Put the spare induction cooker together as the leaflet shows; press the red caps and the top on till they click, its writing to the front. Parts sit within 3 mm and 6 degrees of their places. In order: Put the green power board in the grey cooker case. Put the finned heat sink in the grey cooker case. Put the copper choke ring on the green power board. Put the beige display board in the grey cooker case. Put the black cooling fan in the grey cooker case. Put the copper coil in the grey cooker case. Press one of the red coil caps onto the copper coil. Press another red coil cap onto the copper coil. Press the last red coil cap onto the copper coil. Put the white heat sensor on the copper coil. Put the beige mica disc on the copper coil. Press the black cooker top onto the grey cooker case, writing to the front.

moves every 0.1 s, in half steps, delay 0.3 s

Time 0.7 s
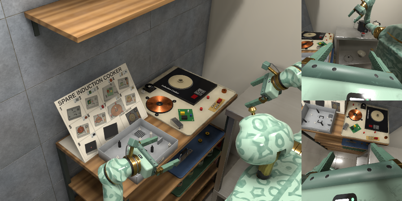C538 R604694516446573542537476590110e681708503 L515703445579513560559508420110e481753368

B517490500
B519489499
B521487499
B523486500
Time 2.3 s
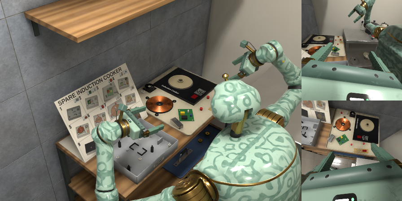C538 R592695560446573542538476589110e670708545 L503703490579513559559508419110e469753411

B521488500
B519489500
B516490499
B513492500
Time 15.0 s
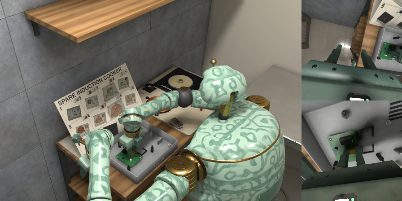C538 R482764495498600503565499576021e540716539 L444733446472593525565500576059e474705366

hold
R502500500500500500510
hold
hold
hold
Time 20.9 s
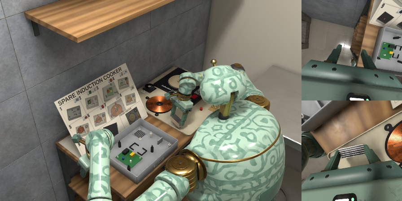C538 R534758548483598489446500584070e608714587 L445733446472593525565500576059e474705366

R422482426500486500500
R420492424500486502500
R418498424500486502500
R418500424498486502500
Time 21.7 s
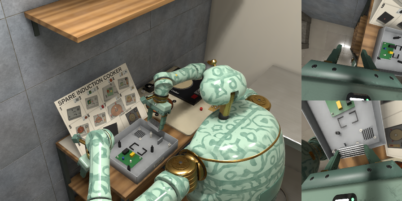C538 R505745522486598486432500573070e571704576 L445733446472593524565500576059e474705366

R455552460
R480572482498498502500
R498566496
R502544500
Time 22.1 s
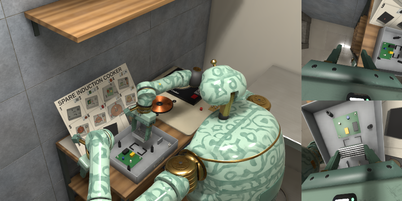C538 R489748507488598485424500566070e554704561 L444733446472593524565500576059e474705366

R502522500
hold
hold
hold
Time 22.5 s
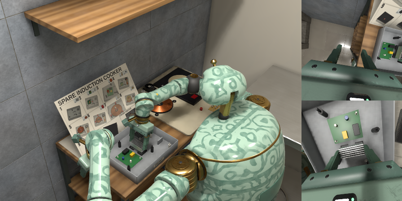C538 R488761506487598484424500565070e552712559 L444733446472593525565500576059e474705366

R502500502502500502500
R502502504
R502502504
hold
hold
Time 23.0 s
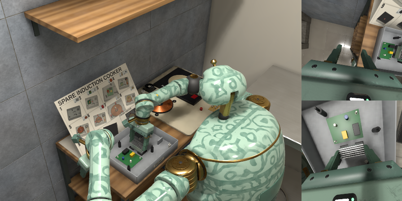C538 R488761506486598485424500565070e552713559 L444733446472593525565500576059e474705366

hold
R500504498
R500510498
R500512500
R500510500
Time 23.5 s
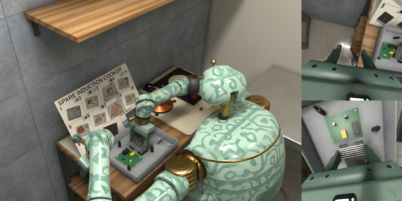C538 R488762507486598485424499565070e552713560 L444733446472593525565500576059e474705366

hold
hold
hold
R502500500500500500510
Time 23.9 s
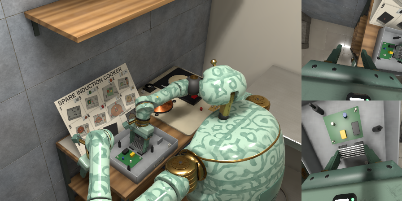C538 R488764507486598485424499565070e552715559 L444733446472593525565500576059e474705366

hold
hold
hold
hold
hold
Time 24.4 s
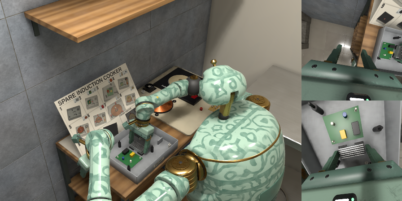C538 R488764507486598485424499565080e552715560 L444733446472593525565500576059e474705366

R500480500
R500458500
R502436500
R506424505500502500497
R531436530502518496500
R559458555501538490496e544480547
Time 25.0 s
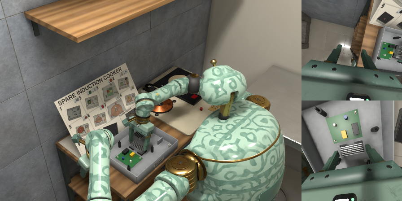C538 R488759507486598485424499565080e552712560 L444733446472593525565500576059e474705366

R576482572501548488500e559496557
R583496578503552488497e569502561
R585500579505554490500
R585502579505556490497
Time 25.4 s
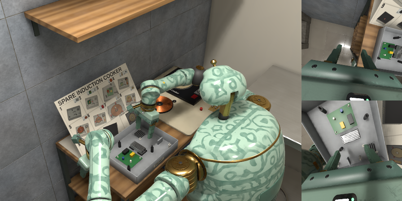C538 R496747515487599488438501578073e557704565 L445733446472593525565500576059e474705366

R585500581505556490500
R585500581505556490497
R585502579505556492500
R587502581505556494496
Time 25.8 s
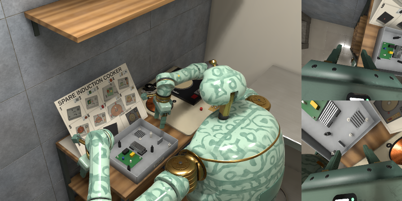C538 R514747532490599495474502597067e573705577 L444733446472593525565500576059e474706366

R587500581507556493500
R585500581508554495497
R585500581508554495500
R585500581508556497497
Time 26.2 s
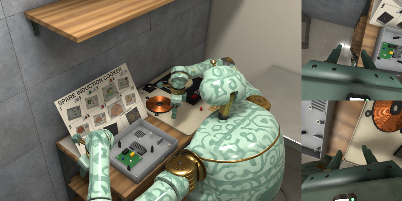C538 R532747549494600502516499599060e594705585 L444733446472593525565500576059e474706366

R585500581510556497500
R587502579510556497497
R585500581510556499500
R585500581510556501497
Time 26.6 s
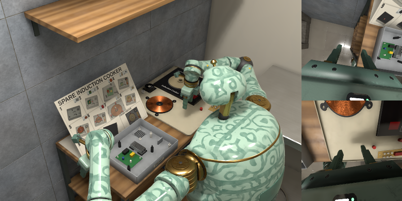C538 R550747566497600508554495584054e616704587 L445733446472593525565500576059e474706366

R585502581512556503500
R585502581512556503497
R585506581512556503500
R585510581512554503500
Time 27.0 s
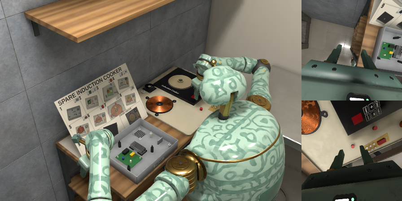C538 R568747583501599515583491555048e637705584 L445733446472593525565500576059e474706366

R585516581512554505500
R585520579513554507500
R583524578515552507500
R578526576515550507500
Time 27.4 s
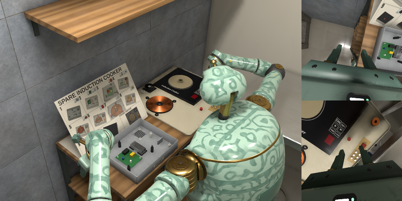C538 R586748601505598522598492516045e652707576 L445733446472593525565500576059e474706366

R563522561513540507500
R545516540508526505500
R524510522504514502500
R509504507
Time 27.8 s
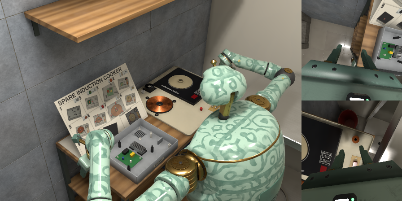C538 R603753617508596528598498479045e662709569 L445733446472593525565500576059e474706366

hold
hold
R500516500
R500532502
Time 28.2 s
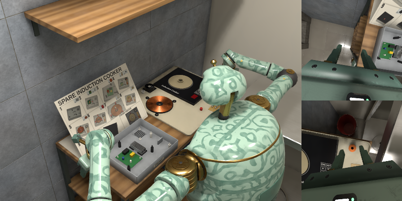C538 R607755621509595529595500470045e665709567 L445733446472593525565500576059e474706366

R500536502
R502534500
R502530500
R500526500
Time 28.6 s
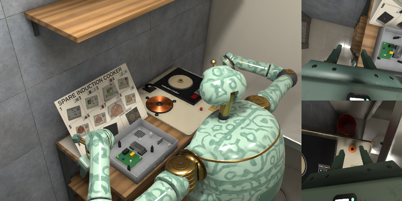C538 R607759621509595529595500470045e665709568 L445733446472593525565500576059e474706366

R500516498
hold
hold
hold
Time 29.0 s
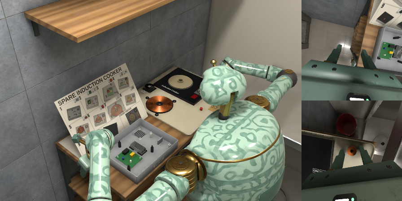C538 R607766621509595529595500470045e664710568 L445733446472593525565500576059e474706366

R500498500500500500460
R500498500500500500460
R500498500500500500460
R500500500500500500490
R500500500500500500490
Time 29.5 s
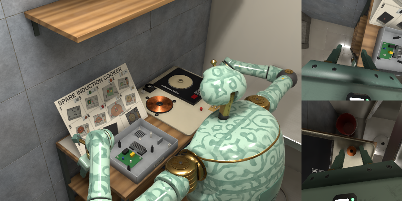C538 R607766621509595529595500470045e665710567 L445733446472593525565500576059e474706366

R502498500500500500490
hold
hold
R500500498
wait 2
R500478500
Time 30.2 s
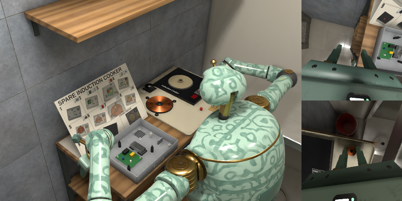C538 R608766621509595529595500470026e665710568 L445733446472593525565500576059e474706366

R498452498
R491426491500494500500
R480414480498488498500
R458434455492476495500
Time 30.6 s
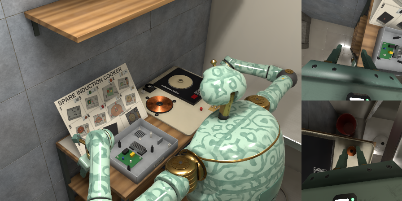C538 R607763621509595529595500470026e665710567 L445733446472593525565500576059e474706366

R436466433489462493500
R425488420487454493500
R425496416487454493500
R425500418488454495500e454492532
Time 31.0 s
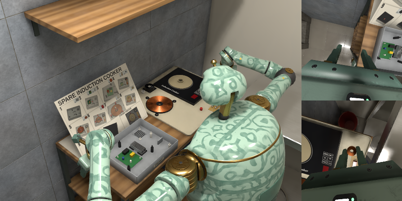C538 R601748614507596527599497483026e663709569 L445733446472593525565500576059e474706366

R423502416488452495500e448490532
R423500416488452497500
R423500416488452497500
R423500416488452499500
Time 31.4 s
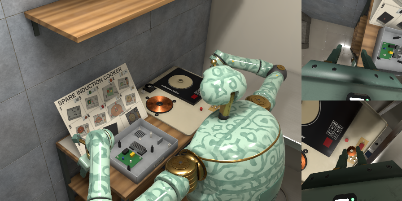C538 R584747597504598522598492518026e654708575 L445733446472593524565500576059e474705366

R423500416490452499500
R423500416490452501500
R423500414490450501500
R425500416490450501500
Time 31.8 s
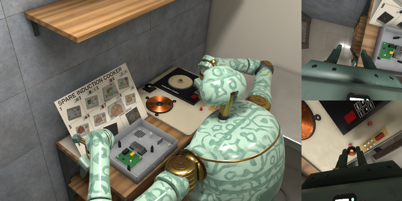C538 R568747579500599515585492551026e640707582 L445733446472593524565500576059e474706366

R425500416490452503500
R423500416490452505500
R423500414492452505500
R423500414493452507500
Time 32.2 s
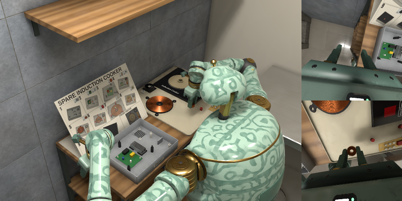C538 R551747562497600508561496579026e620706587 L445733446472593524565500576059e474706366

R423500416493452507500
R423500416495450506500
R423500416495452508500
R423500414495452510500
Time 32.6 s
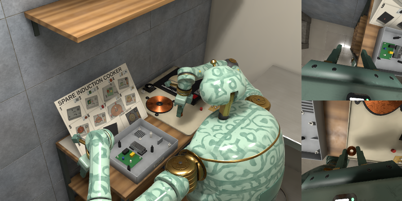C538 R535747544492600501530502595026e599707586 L444733446472593524565500576059e474706366

R423500414495452510500
R423500416495452510500
R423498416495452512500
R423498416497452512500
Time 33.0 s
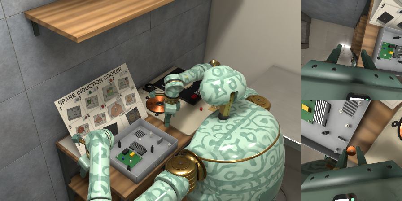C538 R518747526488599494494505600026e578707580 L445733446472593524565500576059e474706366

R423498416497452514500
R423500416497454514500
R423500416497454516500
R423502418499454516500
